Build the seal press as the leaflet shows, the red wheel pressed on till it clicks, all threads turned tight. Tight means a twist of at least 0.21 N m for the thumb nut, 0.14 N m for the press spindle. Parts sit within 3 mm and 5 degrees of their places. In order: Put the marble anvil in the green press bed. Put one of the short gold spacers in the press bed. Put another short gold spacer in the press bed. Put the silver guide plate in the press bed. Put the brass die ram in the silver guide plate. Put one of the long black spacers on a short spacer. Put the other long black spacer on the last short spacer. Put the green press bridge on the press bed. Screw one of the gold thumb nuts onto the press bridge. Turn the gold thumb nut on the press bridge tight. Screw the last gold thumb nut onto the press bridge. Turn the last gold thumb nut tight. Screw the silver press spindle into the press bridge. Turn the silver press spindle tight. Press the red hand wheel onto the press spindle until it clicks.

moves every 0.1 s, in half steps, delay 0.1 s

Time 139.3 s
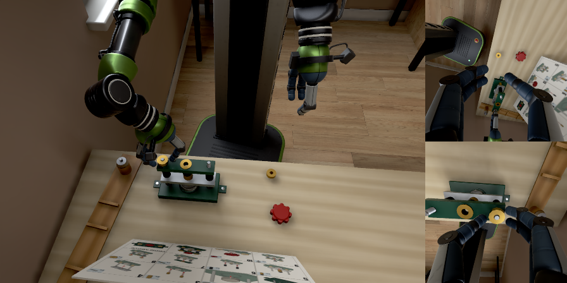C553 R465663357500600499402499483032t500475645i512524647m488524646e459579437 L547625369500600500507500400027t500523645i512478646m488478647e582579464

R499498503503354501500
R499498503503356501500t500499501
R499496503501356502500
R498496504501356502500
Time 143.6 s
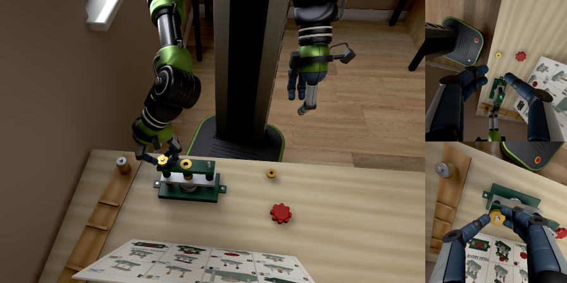C553 R465663357501600500598499521019t500482645i512516646m488519647e468581441 L547625369500600500507500400027t500523645i512478646m488478647e582579464

R499498503501644502500
R499498503501644502500
R499498503500644500500
R499498503502642499500
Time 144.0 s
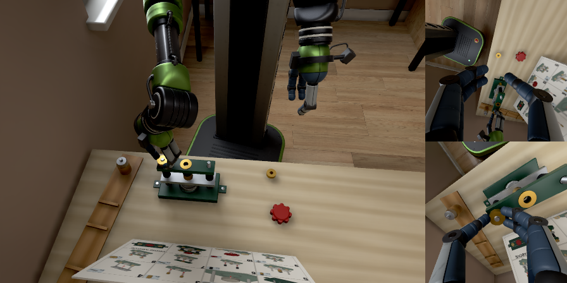C553 R465663357500600499580500440019t500482645i512516646m488519647e469574426 L547625369500600500507500400027t500523645i512478646m488478647e582579464

R499498503501642497500
R499498503501642497500
R499498503499644498500
R499498503499644498500
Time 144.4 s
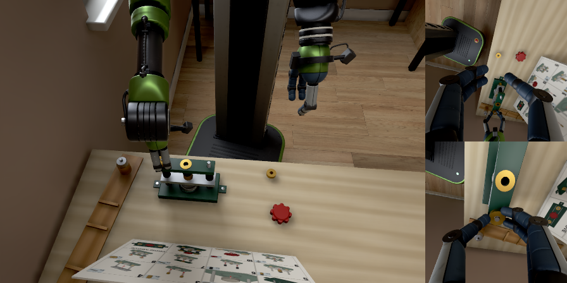C553 R465663357499600499510499400019t500482645i512516646m488519647e465570418 L547625369500600500507500400027t500523645i512478646m488478647e583579464

R499498503499644498500
R499498503501644497500
R499498503498644497500
R498498501498646497500
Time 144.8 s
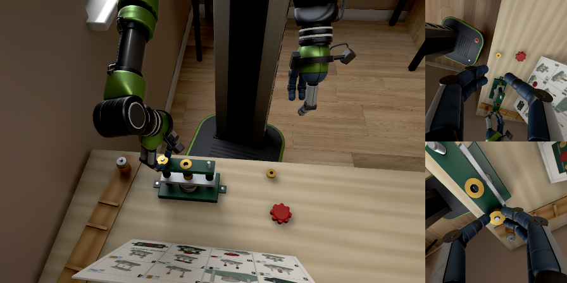C553 R465663357498600500432499427019t500482645i512516646m488519647e460573423 L547625369500600500507500400027t500523645i512478646m488478647e583579464

R498498501498646497500
R498498501499646498500
R499498503497644499500
R499498503497644499500
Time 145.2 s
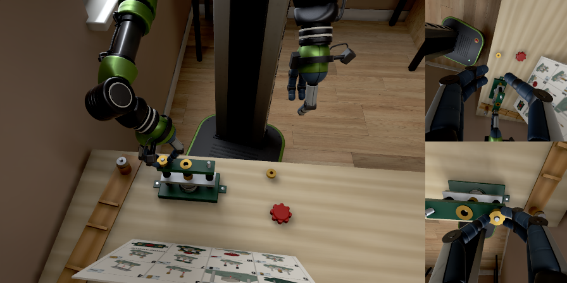C553 R465663356499600501400499503019t500482645i512516646m488518647e459579437 L547625369500600500507500400027t500523645i512478646m488478647e583579464

R498498504496642500500
R498498504496638500500
R498498504496626500500
R499498503496612500500
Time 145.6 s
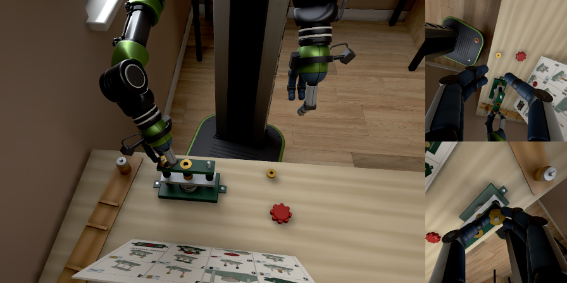C553 R465663356499600502435498576019t500481645i512515646m488518646e462583451 L547625369500600500507500400027t500523645i512478646m488478647e583579464

R499498503494582499500
R501498502496546500500
hold
hold
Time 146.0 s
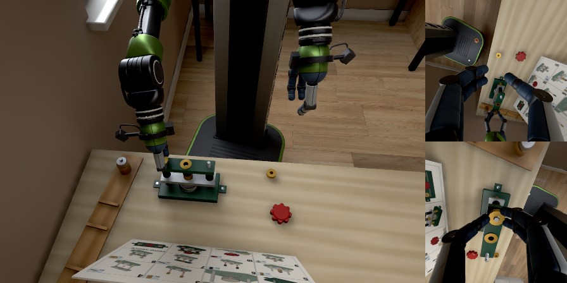C553 R465663356500600501483499598019t500481645i512515646m488518646e463584456 L547625369500600500507500400027t500523645i512478646m488478647e582579464

hold
Rt500512496i500493497
R501496502497498499500t500506499i500496499m500495499
R501496502499492498500t500499500i500500501m500501500
R501496502499470498500t500498500i500501500m500502500
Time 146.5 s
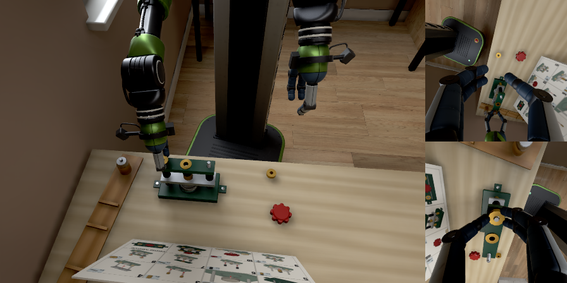C553 R465663356500600501484499599019t500481645i512516646m488518646e463584457 L547625369500600500507500400027t500523645i512478646m488478647e582579464

R501496502500444500500t500497500i500503500m500503500
R501496502500414500500t500497499i500504499m500504499
R501496502500392500500t500496500i500507500m500505500
R500496500499376498500t500496500i500506500
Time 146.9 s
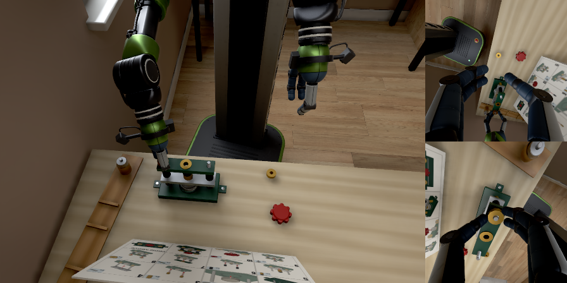C553 R465663357500600501458499591026t500477645i512518647m488521647e463584455 L547625369500600500507500400027t500523645i512478646m488478647e582579464

R500496500499364498500t500499500
R502496499499358498500
R501496502499356498500t500501500
R502498503499354498500
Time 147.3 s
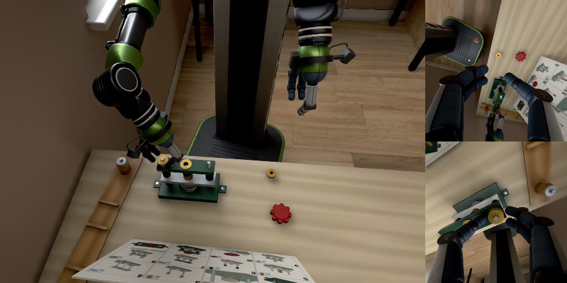C553 R465663357499600501407499536033t500474645i512524647m488524646e460582444 L547625369500600500507500400027t500523645i512478646m488478647e582579464

R500498504500354500500
R499498503502354499500
R498498504503356501500
R498498504503356501500
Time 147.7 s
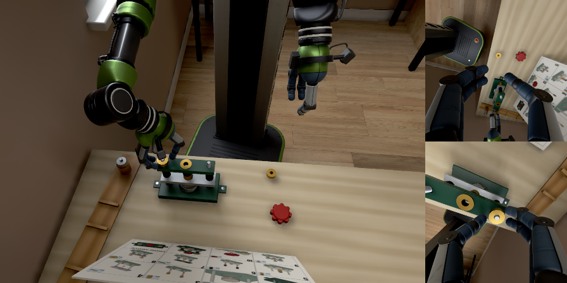C553 R465663357500600499412499452033t500475645i512524647m488524647e459576429 L547625369500600500507500400027t500523645i512478646m488478647e583579464

R498498504501356502500
R499496503501354502500
R499496503501354502500
R499496503501354502500
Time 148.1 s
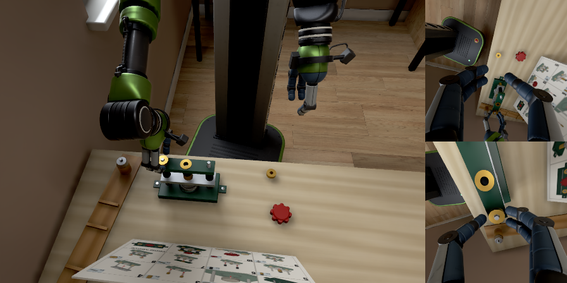C553 R465663357500600499479499402033t500475645i512524647m488524647e463570419 L547625369500600500507500400027t500523645i512478646m488478647e583579464

R499500503501356502500
R499500503500356500500
R498498501500354500500
R497498502501354502500
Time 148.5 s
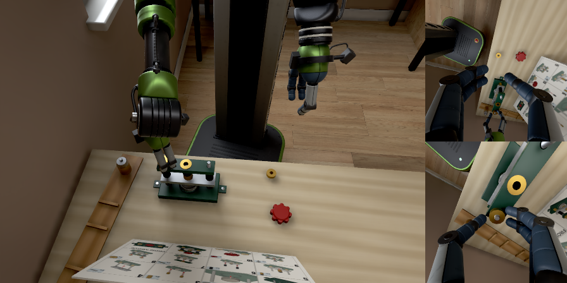C553 R465663357501600499560499420033t500475645i512524647m488524647e468572422 L547625369500600500507500400027t500523645i512478646m488478647e583579464

R498498501499354503500
R499498503499356503500
R499498503498356501500
R501498502500356500500
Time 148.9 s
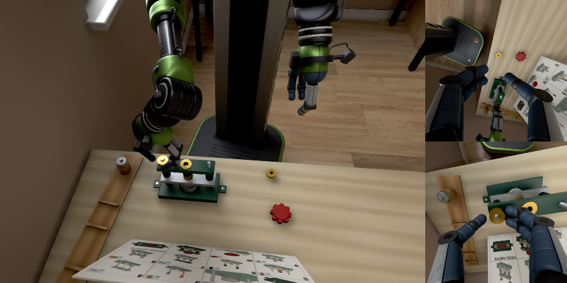C553 R465663356501600500600499495033t500475645i512524647m488524647e469579436 L547625369500600500507500400027t500523645i512478646m488478647e583579464

R500500500499356498500
R500500500497362499500
R501502502497370499500
R500500500497388499500
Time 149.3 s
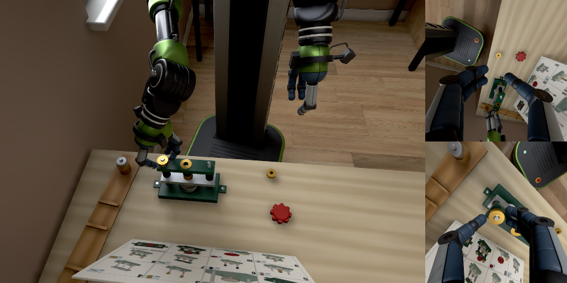C553 R465663357500600502570498572033t500475645i512524647m488524647e466583450 L547625369500600500507500400027t500523645i512478646m488478647e582579464

R500500500497406499500
R499500498497436499500
R500500500497464499500
hold
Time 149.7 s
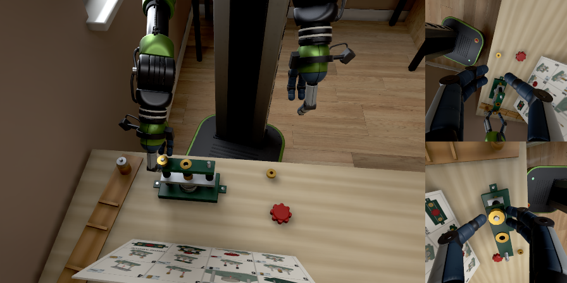C553 R465663356500600501518499598033t500475645i512524647m488524647e464584456 L547625369500600500507500400027t500523645i512478646m488478647e582579464

hold
R499498503
hold
Rt500501500i500498500m500499500
R501500502500502500500t500504500i500495500m500495500
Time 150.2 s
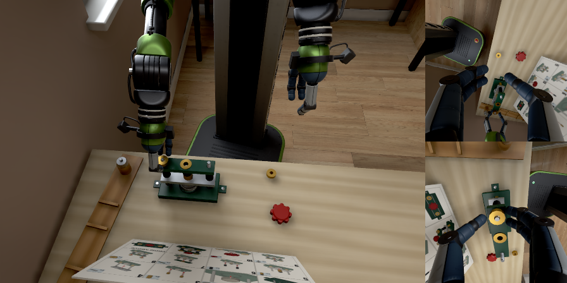C553 R465663356500600500512500599033t500475645i512524647m488524647e464584457 L547625369500600500507500400027t500523645i512478646m488478647e582579464

R501500502498504501500i500495500
R501498502498506501500t500504500i500495500m500495500
Rt500504500i500495500m500495500
R499498503500506500500t500504500i500499500m500495500
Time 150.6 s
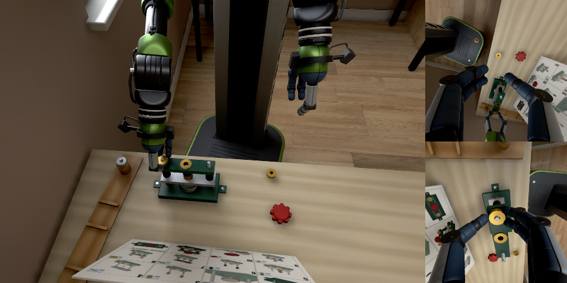C553 R465663356500600500514500599024t500479645i512520647m488520647e464584457 L547625369500600500507500400027t500523645i512478646m488478647e582579464

R499500503500508500500t500504500m500499500
R498500501500520500500t500507498i500493498m500494498
R499500503500536500500t500517492i500484494m500486494
R499500503500562500500t500520491i500482493m500483493
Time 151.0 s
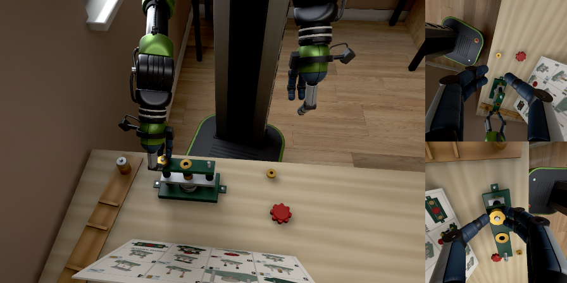C553 R465663356500600500522500598020t500481645i512518647m488518647e464584457 L547625369500600500507500400027t500523645i512478646m488478647e582579464

R499498503500588500500m500483493
R499498503500606500500t500520491i500483494m500483494
R499498503500616500500t500522490i500482493m500481493
R499498503498618501500t500523489i500481493
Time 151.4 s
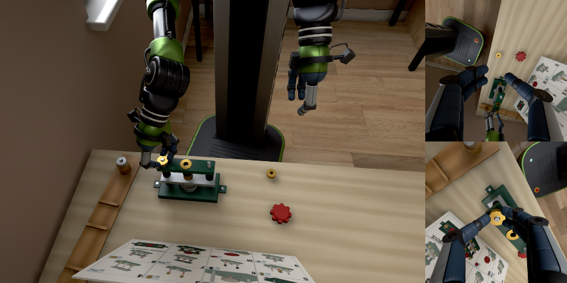C553 R465664356500600501566499575018t500482645i512516646m488517646e465583453 L547625369500600500507500400027t500523645i512478646m488478647e582579464

R499498503498618501500i500481492m500481492
R499498503498618501500t500524489m500480492
R499498503500618500500t500525488i500480491m500479491
R499498503501612502500t500526487i500478491m500478491
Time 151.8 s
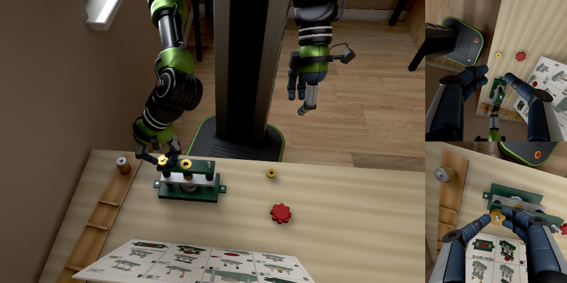C553 R465664357500600499599500514017t500482644i512516646m488517646e468581442 L547625369500600500507500400027t500523645i512478646m488478647e582579464

R499496503501602502500m500477490
R499496503501584502500
R499496503500570500500
R499496503502558499500
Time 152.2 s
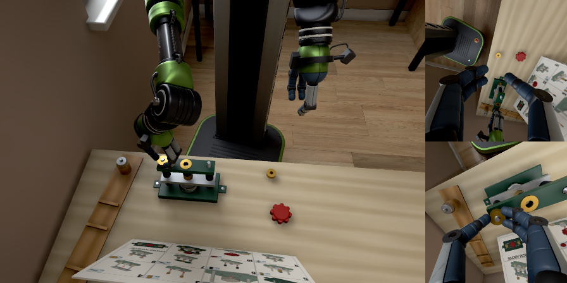C553 R465664357499600500590501457017t500483644i512516646m488517646e469576430 L547625369500600500507500400027t500523645i512478646m488478647e582579464

R499498503501554497500
R499498503500552500500
R499498503500554500500
R499496503500554500500
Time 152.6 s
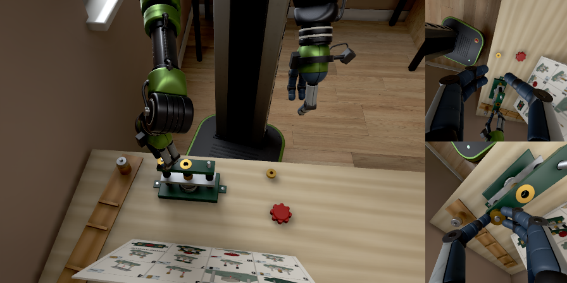C553 R465664357499600500572500431017t500483644i512516646m488517646e469573424 L547625369500600500507500400027t500523645i512478646m488478647e583579464

R498496501500554500500
R498496501500544500500
R497498502500534500500
R497498502499524498500
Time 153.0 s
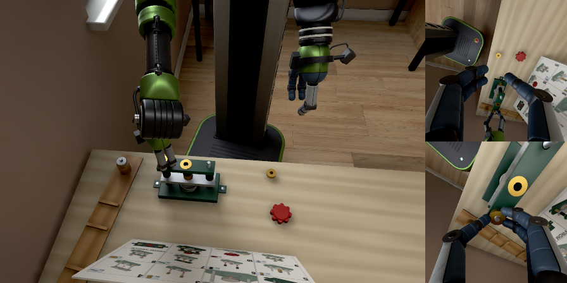C553 R465664357499600500550501413017t500483644i512516646m488517646e468571420 L547625369500600500507500400027t500523645i512478646m488478647e583579464

R497498502499520498500
R499498503500496500500
hold
hold
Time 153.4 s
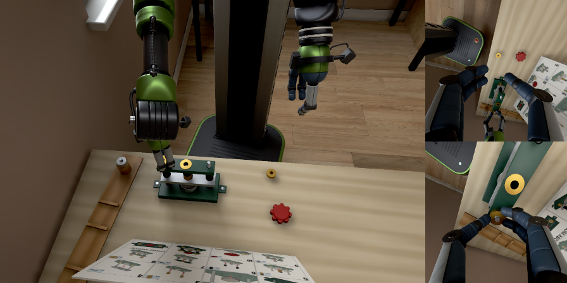C553 R465664357499600500545501410017t500483644i512516646m488517646e467570419 L547625369500600500507500400027t500523645i512478646m488478647e583579464

hold
hold
R498498504499496498500t500516493i500486495m500486495 L496526500t500506500i500494500m500494500
R498498504499492498500t500503499i500498499m500497499 L492556498500498500500
R498498504499476498500t500499500i500501500m500501500 L488594496500496500500m500495500
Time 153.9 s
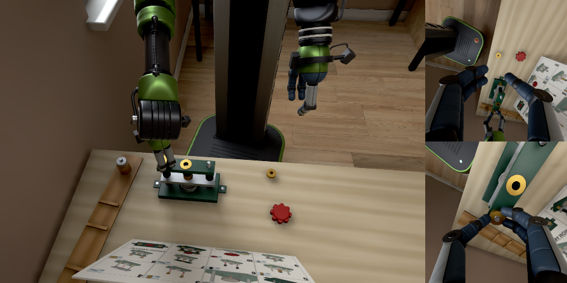C553 R465664357499600500547501412017t500483644i512516646m488517646e467571419 L547626369500600500507500400029t500524645i512477646m488477647e583579464

R498496501500456500500t500497500i500502500m500502500 L487616494500494500500
R498496501500424500500t500496500i500502500m500503500 L486630493
R498492501500406500500t500495500i500505499m500505499 L486634493498494501500
R491472501500424500500i500505500m500505500 L485634491498494501500
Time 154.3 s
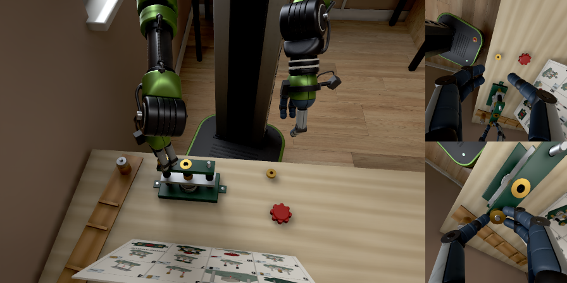C553 R465663357500600500566500425024t500480644i512520647m488520647e468572422 L545645368501600500510500401039t500529645i512473646m488473647e582580462

R477450501t500497501i500504500 L486634493
R444436494t500498501 L485634491500496500500
R410436489500502500500 L486632493500496500500
R384440482500506500500 L486622493498494501500
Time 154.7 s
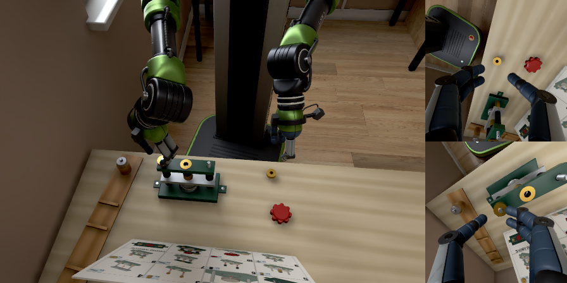C553 R461657357500600500587500451032t500475645i512524647m488525647e468576430 L542668366500600500513500401039t500529645i512472646m488473647e579583454

R375444480500506500500 L487606494
R375446480498506501500 L492576498
R379448483498506501500 L497548502500498500500
R397456488 L499524503
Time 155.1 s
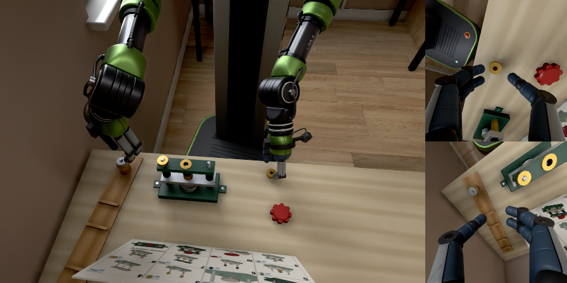C553 R441647353501600500586499448033t500475645i512524647m488525647e461576429 L540687364500600500516500401039t500529645i512472646m488473647e574584444

R424464492501504502500
R457478497501502502500
R480490499
R496496500
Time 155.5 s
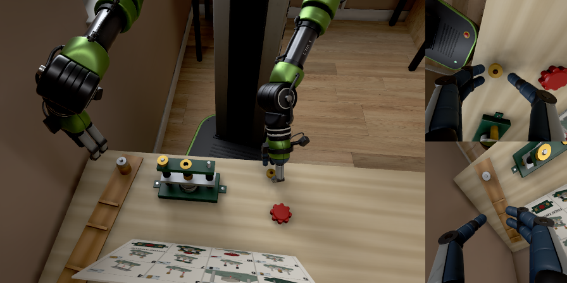C553 R426640350500600500584500446033t500475645i512524647m488525647e456574425 L540691364500600500516500401039t500529645i512472646m488473647e573585442

hold
hold
hold
hold
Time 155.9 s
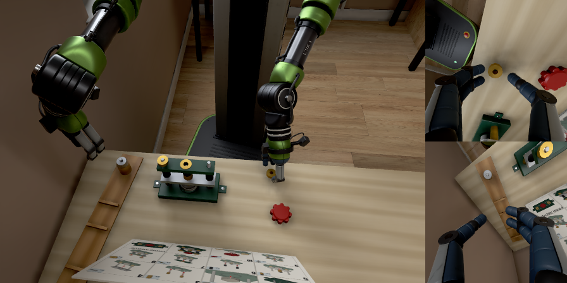C553 R425640350500600500584500446033t500475645i512524647m488525647e455574425 L540691364500600500516500401039t500529645i512472646m488473647e573585442

L502498503
R503498501
hold
hold
hold
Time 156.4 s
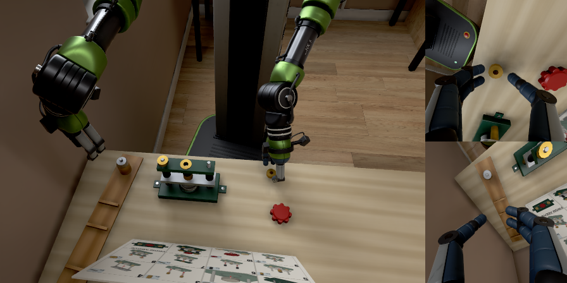C553 R426640350500600500584500446033t500475645i512524647m488525647e456574425 L540690364500600500516500401039t500529645i512472646m488473647e573585443

L500500500
hold
L503508501
L504518502
L501522502
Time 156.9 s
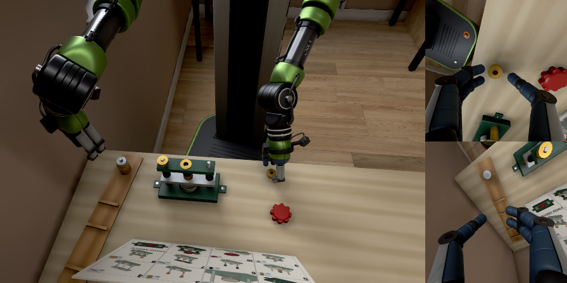C553 R426640350500600500584500446033t500475645i512524647m488525647e456574425 L540691364500600500516500401039t500529645i512472646m488473647e573585442

L500520500
hold
hold
L499500503
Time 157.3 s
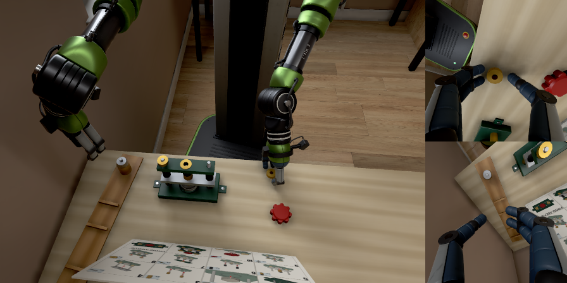C553 R426640350500600500584500446033t500475645i512524647m488525647e456574425 L540695364500600500516500401039t500529645i512472646m488473647e571585440

hold
hold
L502500503t500496500i500504500m500505500
L500502504t500495500
Li500504500m500505500
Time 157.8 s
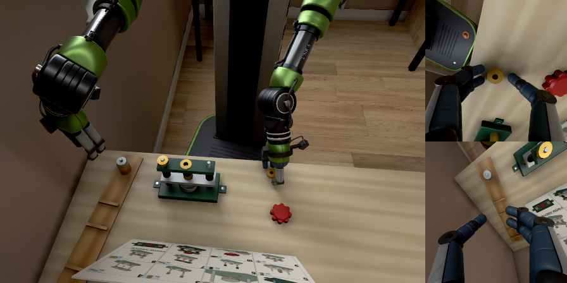C553 R426640350500600500584500446033t500475645i512524647m488525647e456574425 L540695364500600500516500401038t500528645i512473646m488473647e571585440

Lt500495500i500504500m500505500
Lt500495500i500504500m500505500
Li500504500m500505500
Lt500495500i500504500m500505500
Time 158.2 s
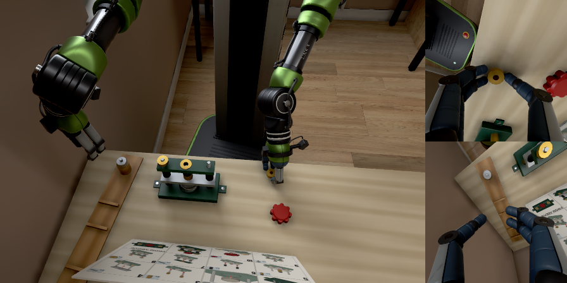C553 R426640350500600500584500446033t500475645i512524647m488525647e456574425 L540695364500600500516500401026t500522645i512478646m488479647e571585440

Lt500501500i500504500m500501500
Lt500501500i500504500
L500496500i500504500
L494476499500502500500i500504501
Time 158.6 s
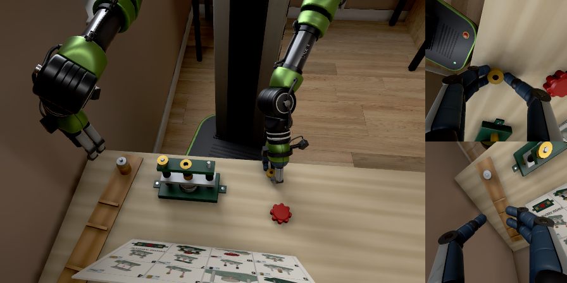C553 R426640350500600500584500446033t500475645i512524647m488525647e456574425 L540695365500600500516500401023t500522646i512482646m488481647e571585440

L483452496500504500500t500498499i500500499m500502499
L460428493500508500500t500494498i500502498m500505498
L437416488500510500500t500493498i500503498m500506498
L419410486500514500500t500493498i500504499m500506498
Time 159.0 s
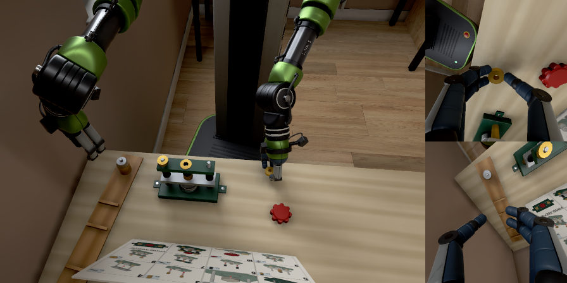C553 R426640350500600500584500446033t500475645i512524647m488525647e456574425 L538689364500600500514500401021t500521645i512484646m488482647e573585442

R499500503 L413410483500514500500t500492498i500505499m500507498
L410410482500516500500t500491497i500506498m500508497
L410410482500516500500t500490497i500507498m500509497
L409410480500516500500t500489496i500508497m500510497
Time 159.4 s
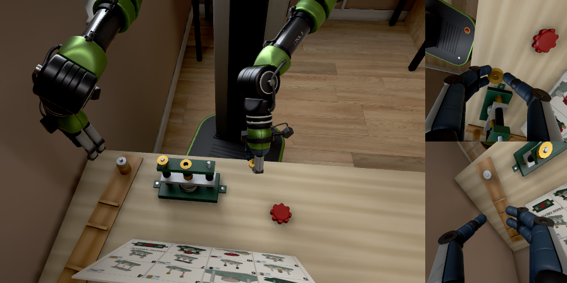C553 R425640350500600500584500446033t500475645i512524647m488525647e456574425 L523673360500600500506500400019t500520645i512484646m488482646e573585440

L410410482500514500500i500509497m500511497
L410412482501514502500i500508497
L413416483501514502500
L420434483501514502500
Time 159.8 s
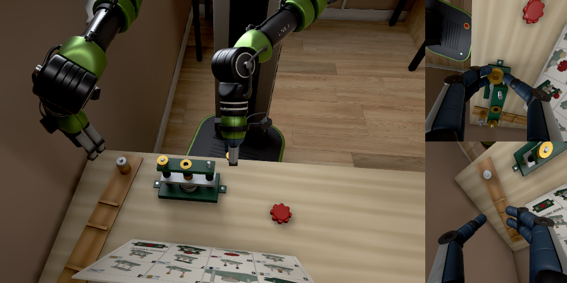C553 R425640350500600500584500446033t500475645i512524647m488525647e456574425 L508658357501600499497499400019t500519645i512485646m488482647e568585435

L434456486500512500500
L457486492500508500500
L480504499
L496510500
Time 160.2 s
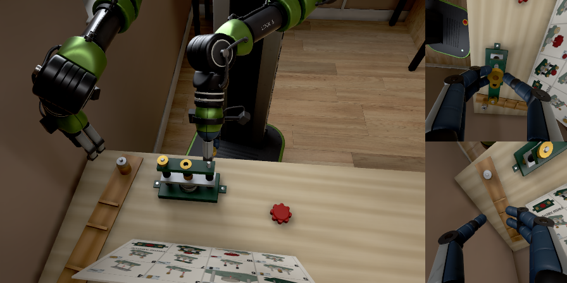C553 R425640350500600500584500446033t500475645i512524647m488525647e456574425 L496649354500600500490500401019t500519645i512485646m488482647e561584429

hold
hold
hold
hold
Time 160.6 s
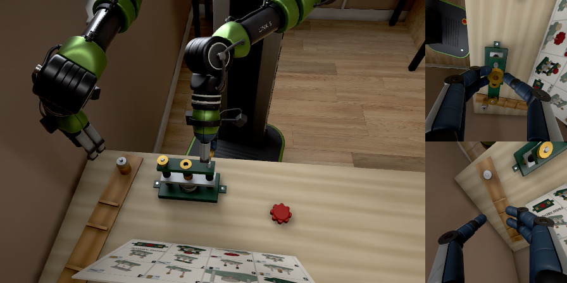C553 R425640350500600500584500446033t500475645i512524647m488525647e456574425 L495651354500600500489500401019t500519645i512485646m488482647e561584429

L501518502
L501534502
L501540502
L501532502
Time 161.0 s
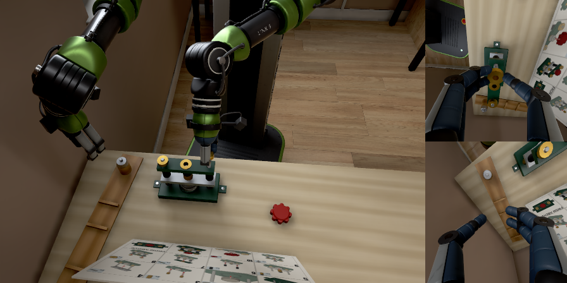C553 R425640350500600500584500446033t500475645i512524647m488525647e456574425 L495655354500600500489500401019t500519645i512485646m488482647e561584428

L501520502
L501512502
L501510502
L501510502
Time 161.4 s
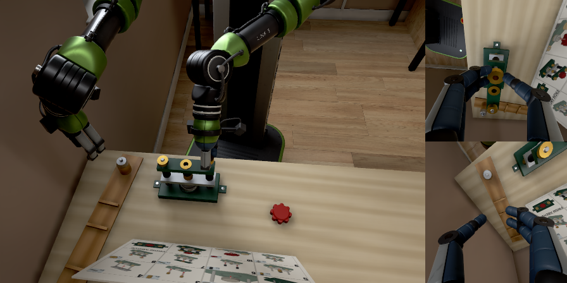C553 R425640350500600500584500446033t500475645i512524647m488525647e456574425 L495658354500600500489500401019t500519645i512485646m488482647e560584428

L501510502
L501508502
L501506502
hold
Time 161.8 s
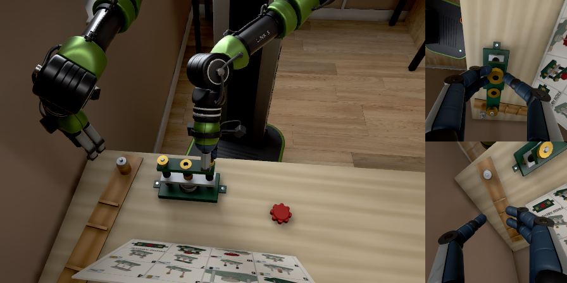C553 R425640350500600500584500446033t500475645i512524647m488525647e456574425 L495660353500600500489500401019t500519645i512485646m488482647e560584427

hold
hold
L501506502
L502512499500504500500
L500512500500524500500
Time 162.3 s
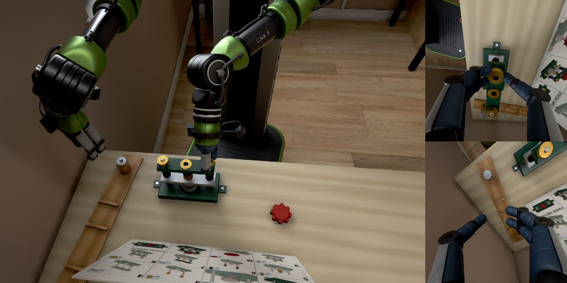C553 R425640350500600500584500446033t500475645i512524647m488525647e456574425 L495661353500600500489500401019t500519645i512485646m488482647e559584427

L500506500500548500500
L499500503500570500500
L498500501499578503500
L498500501498560501500
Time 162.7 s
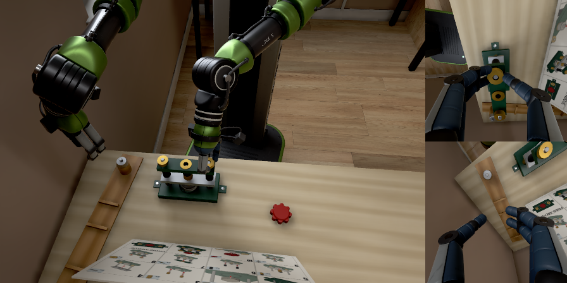C553 R425640350500600500584500446033t500475645i512524647m488525647e456574425 L495662353501600500468501405019t500519645i512484646m488482646e561584428

hold
hold
hold
hold
